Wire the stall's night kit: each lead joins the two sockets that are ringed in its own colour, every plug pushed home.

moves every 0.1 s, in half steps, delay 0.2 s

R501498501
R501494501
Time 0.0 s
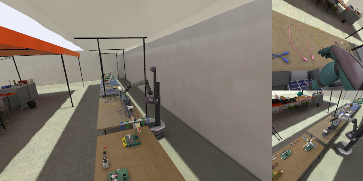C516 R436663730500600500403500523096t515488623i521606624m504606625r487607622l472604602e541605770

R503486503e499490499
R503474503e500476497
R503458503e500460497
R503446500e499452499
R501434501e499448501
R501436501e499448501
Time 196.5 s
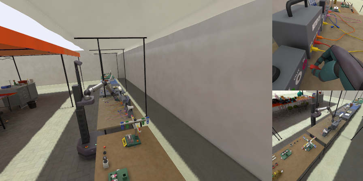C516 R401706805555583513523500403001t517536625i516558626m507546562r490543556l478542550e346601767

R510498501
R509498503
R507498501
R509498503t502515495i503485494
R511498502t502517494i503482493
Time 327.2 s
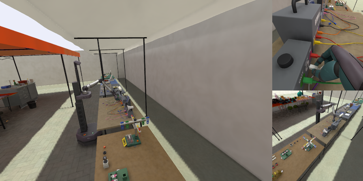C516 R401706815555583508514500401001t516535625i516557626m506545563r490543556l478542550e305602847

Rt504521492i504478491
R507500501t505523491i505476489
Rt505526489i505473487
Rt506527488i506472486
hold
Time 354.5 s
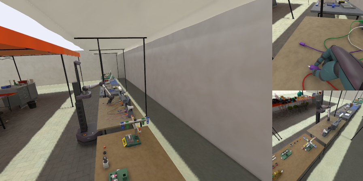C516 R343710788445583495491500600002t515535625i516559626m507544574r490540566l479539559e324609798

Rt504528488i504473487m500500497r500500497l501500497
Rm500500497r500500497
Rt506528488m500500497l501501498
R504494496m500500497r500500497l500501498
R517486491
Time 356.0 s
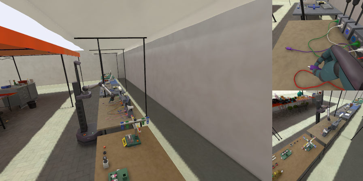C516 R358699782445583510518500598000t514536624i516557625m507545563r490542557l478541551e324608788

R517490488499548499500
R518492487500548500500
R522490485500548500500
R524492484500546500500e493482490
R526492481500546500500t507528487e493482493
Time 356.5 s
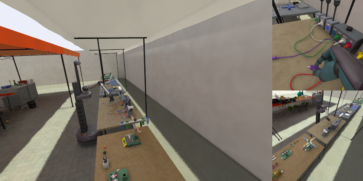C516 R362697780452583528551501586000t514536624i516557625m507545563r490543556l478542551e322602784

R528494479499548501500e494484495
R532494478499548501500e493484493
R533494476499548501500e493484496
R535494478499548499500
R536496476499548499500
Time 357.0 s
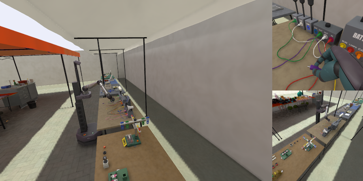C516 R369696777464583543578502563000t514536624i516557625m507545563r490543556l478542551e320598782

R537498475499548501500
R540498475499548501500
R542498473499548501500
R544498473500546500500
R544498473500548500500
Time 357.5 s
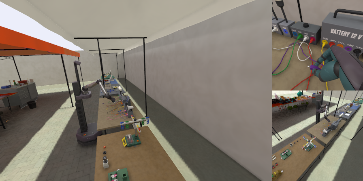C516 R378695772480583552595503532000t515536624i516557625m507545563r490543556l478542551e319595781

R544498473499548501500e502498513
R544498473499548501500e502498518
R543498472499548501500
R542500473500548500500
R540500475500548500500
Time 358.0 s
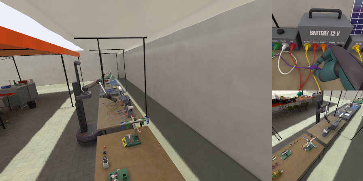C516 R389695766498583556600504497000t515536624i516557625m507545563r490543556l478542551e318593783

R538502478500548500500
R536502479500548500500
R533502479500548500500
R531502479500548500500
R526504484500548500500e504500534
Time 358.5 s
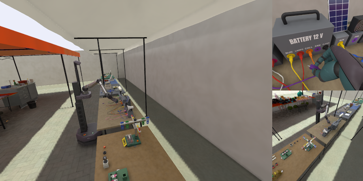C516 R399696761517583554593505463000t516536624i516557625m507545563r490543556l478542551e318592786

R524504487500548500500e505504538
R519506488499548499500
R515506490499546499500
R510506493497546497500
R504508496496548499500
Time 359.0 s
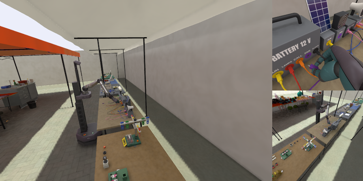C516 R406697757535582545574505433000t517536624i516557625m507545563r490543556l478542551e319592792

R500510500496548499500
R497510500496548499500
R499510501496546499500
R501512501496544499500t502528488
R514516505497538497500
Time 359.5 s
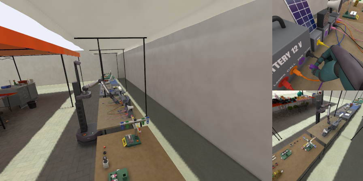C516 R408699755549583528546503411000t517536624i516557625m507545563r490543556l478542551e320596806

R527522509497530497500
R539524512499520499500e513536495
R539522512e512526478
R531512508e511516474
Re507510484
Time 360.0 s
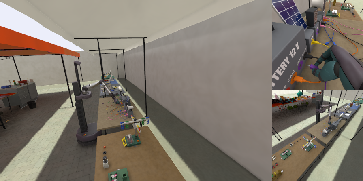C516 R412703756555583513522501402000t516536624i516557625m507545563r490543556l478542551e321604815

R506500503
hold
hold
R499500499499494499500
R500500497499490499500
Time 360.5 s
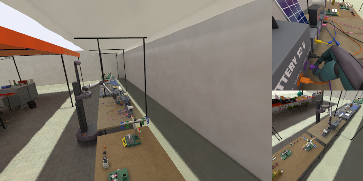C516 R416705757555583512520500402000t516536624i516557625m507545563r490543556l478542551e322606812

R498502496500484500500
R498500496500480500500
R497500494500480500500
R498500496500482500500
hold
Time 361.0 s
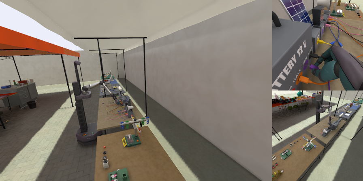C516 R416705757554583517529500404000t516536624i516557625m507545563r490543556l478542551e322607812

hold
hold
hold
R500498500500494500500
R503498500500490500500
R507498501
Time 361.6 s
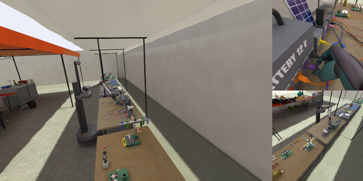C516 R416706756553583520535500406000t516536624i516557625m507545563r490543556l478542551e323607810

R510498501
R510498501
R507496501
R507498504
R509496505
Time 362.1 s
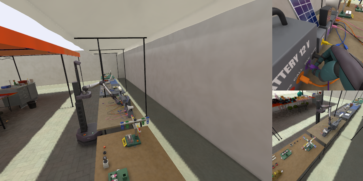C516 R418706757551583522539500408000t516536624i516557625m507545563r490543556l478542551e323607808

R510498507
R512496508
hold
R509498508501498499500
hold
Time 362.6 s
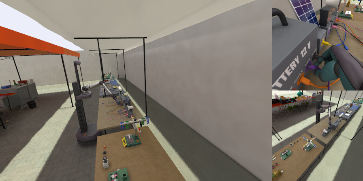C516 R419705756551583522539500408000t513536624i516557625m507545563r490543556l478542551e323606806

hold
hold
R508496515t507528488i506472486
R512496519t508529487i506471485
R515498522
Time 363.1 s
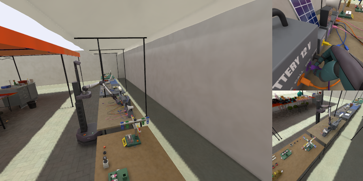C516 R419705756551583522539500408000t512537624i516557625m507545563r490543556l478542551e323606805

R518502522
R521502525
R523500525t507529487
R518498522
hold
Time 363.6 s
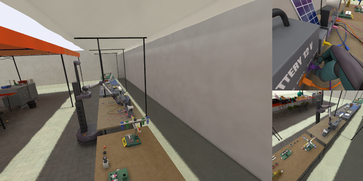C516 R420706757551583521538500408000t513537624i516558625m507545563r490543556l478542551e323606804

hold
R512500522
R509502522
R509504525
R512506528
R514506529
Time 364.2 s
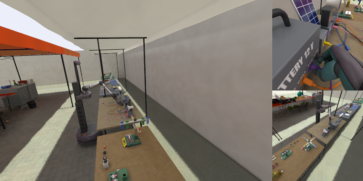C516 R420705757551583521538500408000t511539623i516559626m507545563r490543556l478542551e323606804

R516504529
hold
R516502526
hold
hold
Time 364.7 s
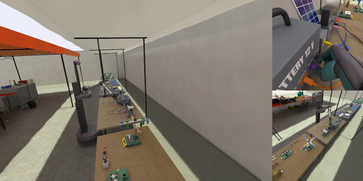C516 R420706758551583520538500407000t511540623i515560626m507545563r490543556l478542551e323607805

R505500513501498499500
R499500501
R497500500500500500500
hold
hold
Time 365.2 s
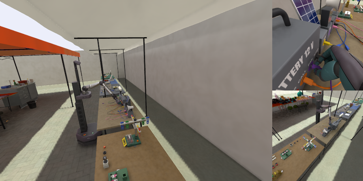C516 R420706757551583520537500407000t511539623i515560626m507545563r490543556l478542551e323607805

Rt506527487
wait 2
Rt503514495i503483494
Rt500501500i500500501
Rt500498500i500502500
Rt500496500i499504500
R499500501i500503499
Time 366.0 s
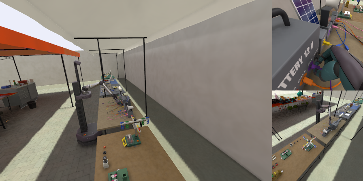C516 R420705757551583520537499407001t511538624i515561627m507545563r490543556l478542551e323606805

hold
Rt501497500i500500499m500500502r500499502l500499501
Rt502497501i500499500m500497504r500499504l501498505
R491504497501500499500t503497501m500499505l500499503
R481508493504502493500i500499500m500498505r500499506l501499505
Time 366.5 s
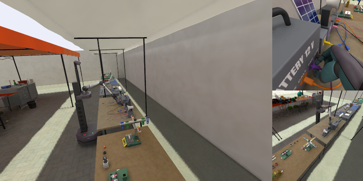C516 R420706758551583520538500407006t512533624i515564625m507545564r490542557l478541552e323606805

R470510491505504489500m499500507l501499504
R467508488505506486500r500499505
R476500491504506487500m499501504r500500502l500499502
R484498493503504491500r500500502
Rm500501501l500500501
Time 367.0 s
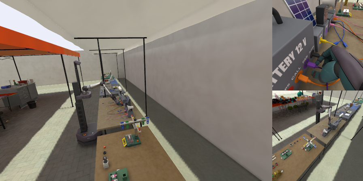C516 R416707756557580522535500406007t514531625i515563626m506543572r490540565l479539558e323613815

Rm500500501
R499498499
hold
Rt500506500i500495500
hold
Rt501506500i501494500
Rt501506500i501494500
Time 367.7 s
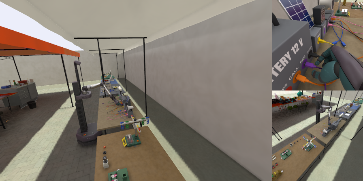C516 R415707756559578522534500406006t515532625i515562626m506543574r490540566l478539559e322616820

Rt500505500i500494500
Rt500505500i500497500
Rt500506498i501493498r500500499
Rt501509497i502491497m500500497r500500497l501500498
hold
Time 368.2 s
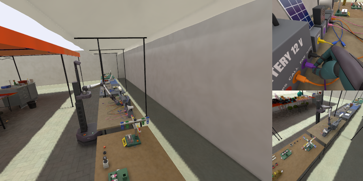C516 R415707756559578521534500406000t515538625i516556627m506543574r490540566l478539559e322616820

R501498501m500500497r500500497l501500497
R506496503i501491497m500500497r500500497
R509496505m500500497l500500498
R512496508m500500497r500501497l500501498
R513498510m500500497
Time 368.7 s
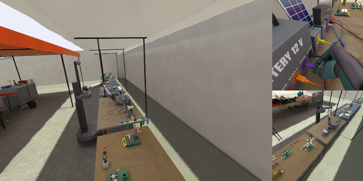C516 R415707756559578521534500406000t515539625i516556626m506543570r490540562l479539556e322616819

R514498511m500501498
hold
hold
hold
R510496515t503512496i502486495l500501499
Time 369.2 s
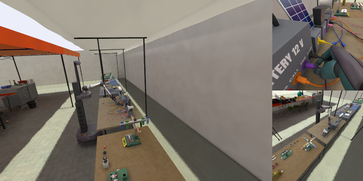C516 R416707755559578521533500406000t513540625i516556626m506544567r490541560l479540554e323616818

R509494520t504518494i504480493m500500499r500501498
R511496521t504519493i504479492m500500498l500501498
R515498522m500500497r500501498l500501498
R521496525r499501498
Rl500500499
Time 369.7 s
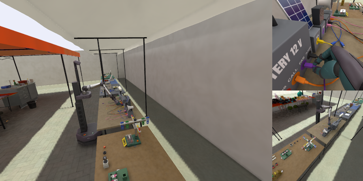C516 R416707755559579520532500405000t514542624i519556627m506544565r490542558l478541553e322615818

R513494512
hold
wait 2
R504496507
R499498501500500500500
R497498500
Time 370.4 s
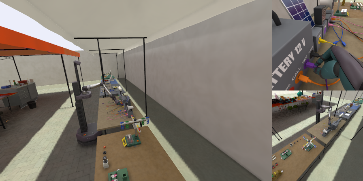C516 R416707757558579520533500406000t512542624i516556626m506545564r489543556l478542551e322615818

hold
hold
hold
Rt503515494i503482493
Rt503504497i502492496m500501503r500500502l501498502
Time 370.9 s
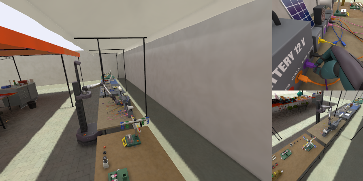C516 R416707757558579520532500405000t513542624i516555626m506544563r489543556l478542551e322615819

Rt502492500i500504499m500499504r501498507l501497504
Rt501489500i499509499m500499509r500498505l500499505
Rt501488501i499509500r500499503l500499503
Rt500493501i499508500m500500505r500500502l500500502
Rt500498500i499503500m500500502l501500502
